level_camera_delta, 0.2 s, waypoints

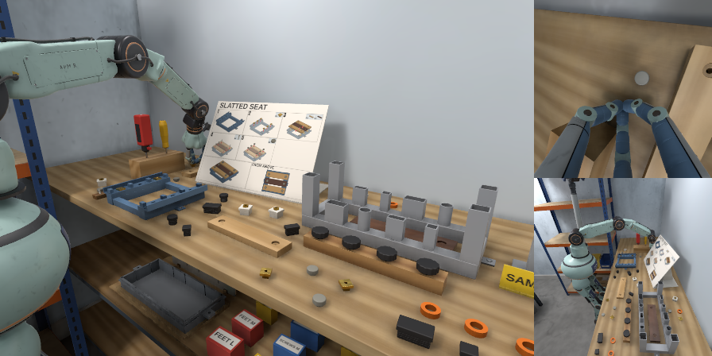R -299 326 1275, -17 88 44, 55 45 -70, 0, tips 0 -8 147, 7 4 147, -6 3 146. Base. Camera 354, 0 30 95, 100 2 0

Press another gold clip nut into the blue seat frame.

R495501476500500500500t500505497i493496496m506499497 B499500500
